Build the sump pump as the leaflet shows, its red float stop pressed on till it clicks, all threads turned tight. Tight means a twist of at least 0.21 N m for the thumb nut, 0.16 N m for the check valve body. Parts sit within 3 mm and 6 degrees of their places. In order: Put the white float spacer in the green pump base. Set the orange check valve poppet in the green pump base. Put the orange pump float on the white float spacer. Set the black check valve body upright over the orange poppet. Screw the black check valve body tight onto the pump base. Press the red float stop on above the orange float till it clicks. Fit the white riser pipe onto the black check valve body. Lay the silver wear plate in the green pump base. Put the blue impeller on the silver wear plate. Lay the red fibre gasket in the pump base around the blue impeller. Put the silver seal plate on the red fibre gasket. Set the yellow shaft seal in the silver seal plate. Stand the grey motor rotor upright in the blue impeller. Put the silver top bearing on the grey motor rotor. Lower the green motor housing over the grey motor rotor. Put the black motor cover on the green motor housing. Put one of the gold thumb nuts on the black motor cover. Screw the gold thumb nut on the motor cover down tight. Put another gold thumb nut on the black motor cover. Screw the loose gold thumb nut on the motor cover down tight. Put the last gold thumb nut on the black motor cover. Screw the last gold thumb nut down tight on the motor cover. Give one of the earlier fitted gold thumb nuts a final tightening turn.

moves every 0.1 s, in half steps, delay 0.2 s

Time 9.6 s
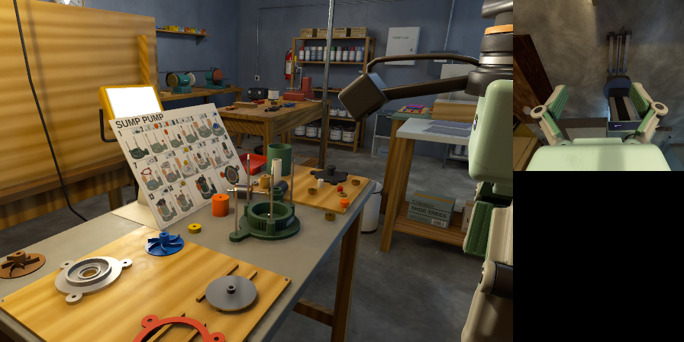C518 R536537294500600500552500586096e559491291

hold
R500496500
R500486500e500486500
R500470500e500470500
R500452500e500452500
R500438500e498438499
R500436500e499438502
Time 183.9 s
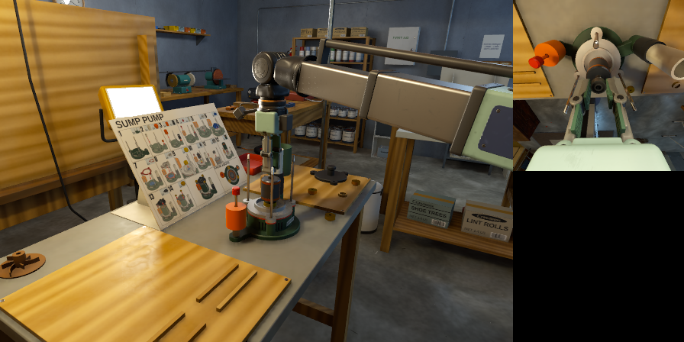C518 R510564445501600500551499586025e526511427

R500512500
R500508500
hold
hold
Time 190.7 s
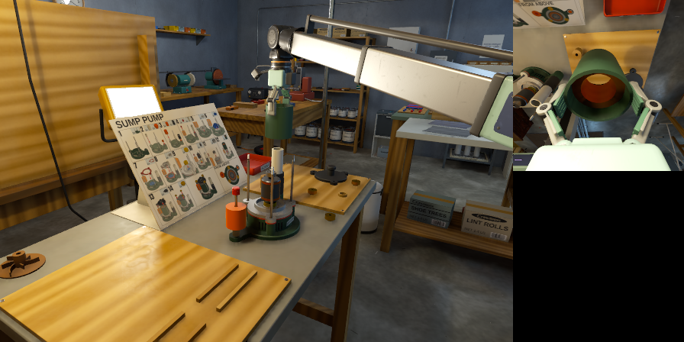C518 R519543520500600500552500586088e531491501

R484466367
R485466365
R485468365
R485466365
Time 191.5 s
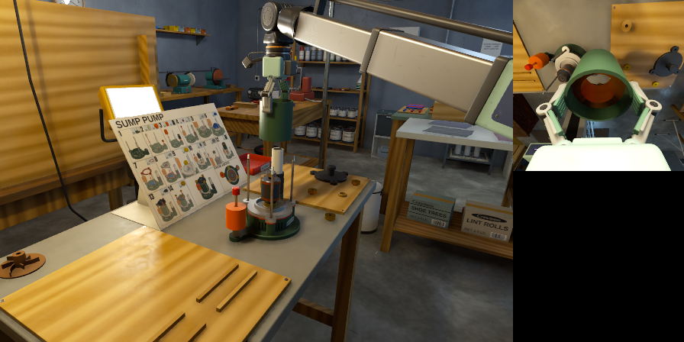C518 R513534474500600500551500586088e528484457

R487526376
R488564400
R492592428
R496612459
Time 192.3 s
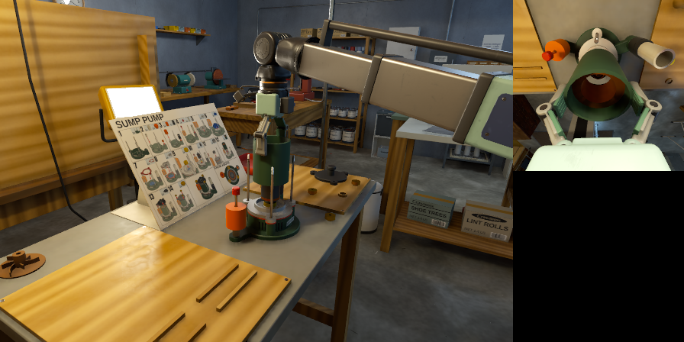C518 R510559445500600500550500587088e526506427

hold
hold
hold
hold
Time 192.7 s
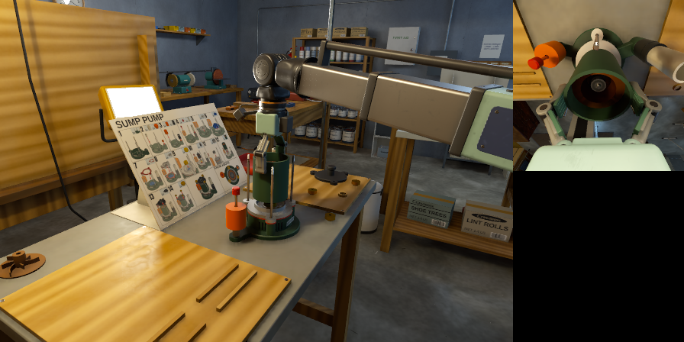C518 R510565445500600500550500587088e526511427

hold
hold
R501490498
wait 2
R501494498
R501498498
R501502498
R501506498
R501506498
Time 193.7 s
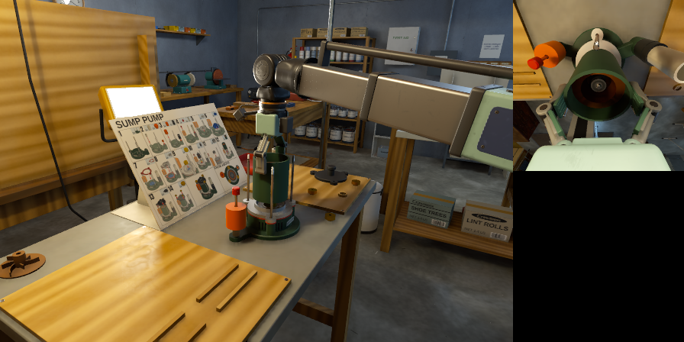C518 R510565445500600500550500587088e526511427

R501506498
R501506498
R501506498
R501506498
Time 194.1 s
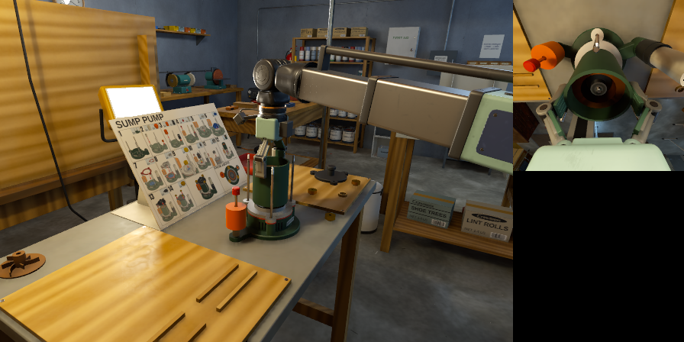C518 R510568445500600500550500587088e527513427

R501504498
R501504498
R500506500
R500504500
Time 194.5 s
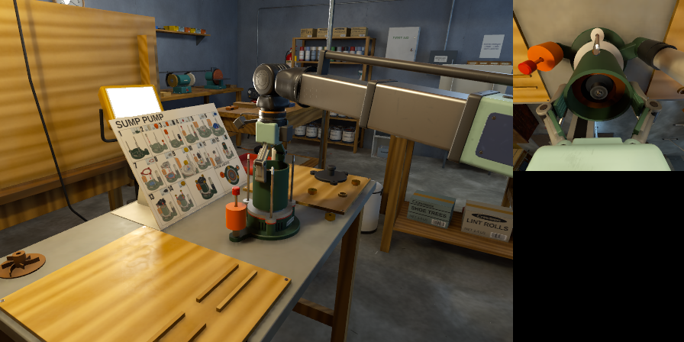C518 R510570445500600500550500587088e527516427

hold
hold
R501502498500500500510
hold
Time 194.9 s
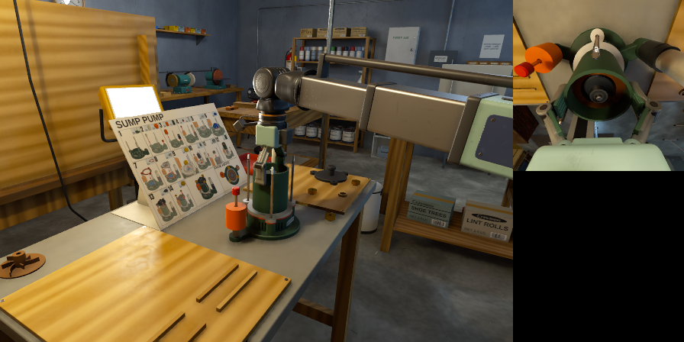C518 R510572445500600500550500587088e527517427

hold
hold
hold
hold
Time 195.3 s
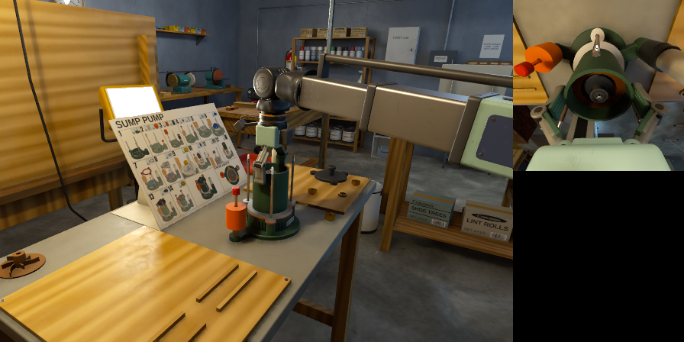C518 R510572445500600500550500587096e527517427

hold
hold
hold
R499502502
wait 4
R500460500
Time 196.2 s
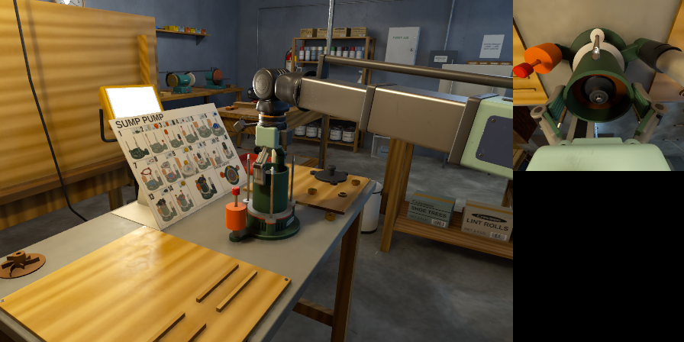C518 R510572445500600500550500587096e526518427

R503422502
R511392516
R524390534500502500460
R541416564500506500460
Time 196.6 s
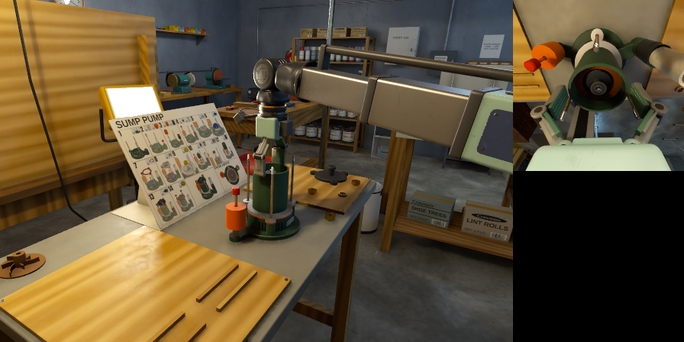C518 R510565446500600500550500587096e526513427

R560450589500508500460
R572486606500508500469
R576506614500508500500
R576518614500508500500
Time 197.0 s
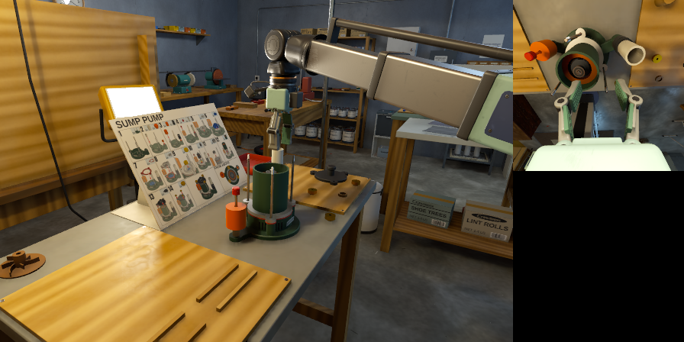C518 R519551459500600500553500585051e534499439

R576524614500508500500
R575528613501508498500
R575526613501508498500
R575526613501508498500
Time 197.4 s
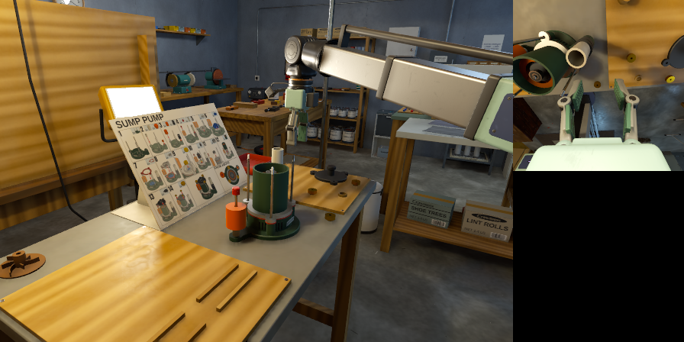C518 R530554476499600500557501582051e542501453

R575526613500508500500
R575528613500508500500
R575526613500508500500
R578526612501508498500
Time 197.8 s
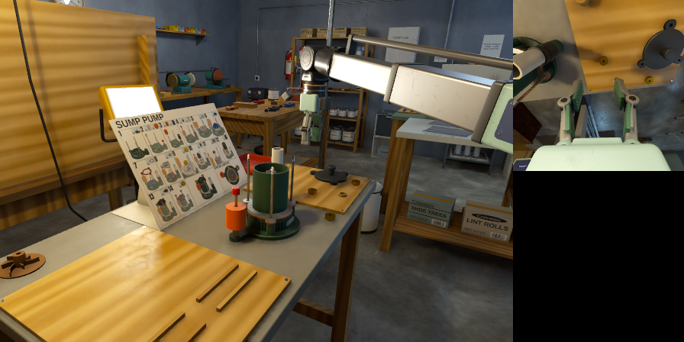C518 R543559495500600500561501580051e552505471

R576528611501508498500
R574534610501508498500
R571544608503508500500
R566560598502506501500
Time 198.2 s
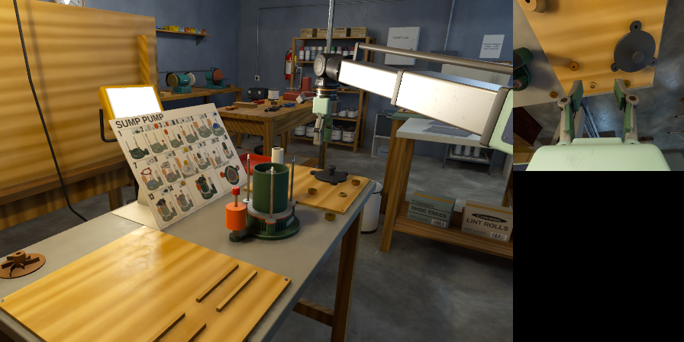C518 R556564515500600500564500577051e563509489

R557578584500506500500
R539584558500504500500
R522576534
R510552513
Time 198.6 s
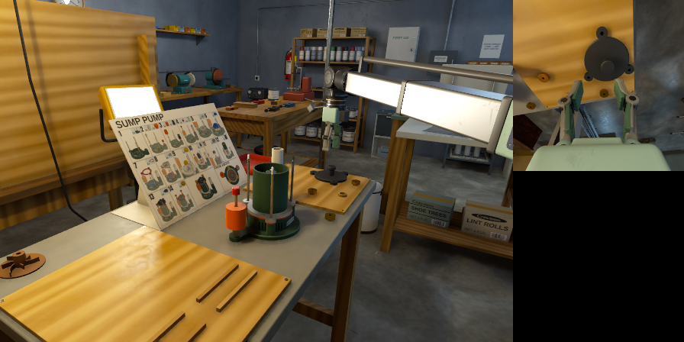C518 R567576532500600499567501574051e574521508

hold
hold
hold
hold
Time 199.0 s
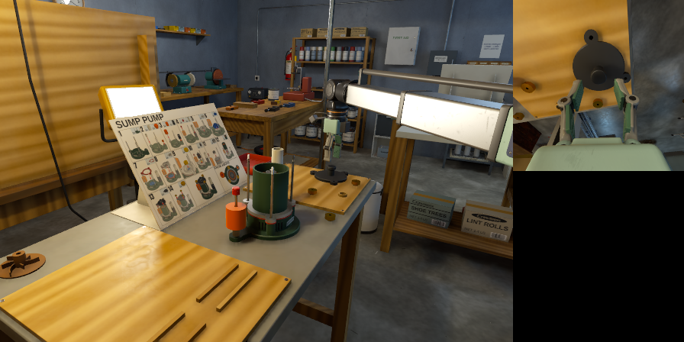C518 R569583534500600500568500574051e576526510

R500524500
R500544500
R499558502
R499552502
R500534500
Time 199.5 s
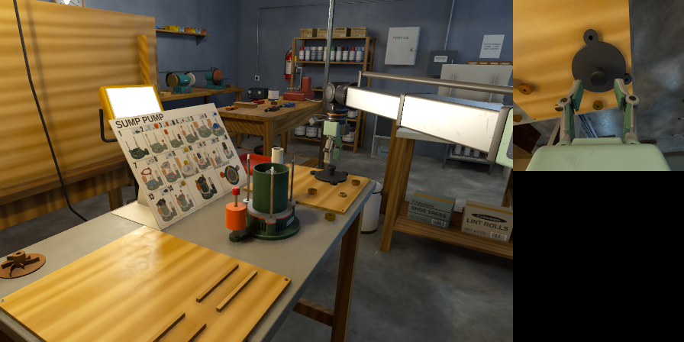C518 R569586534500600500568500574051e576530509

hold
R500504500
hold
R500500500500500500465
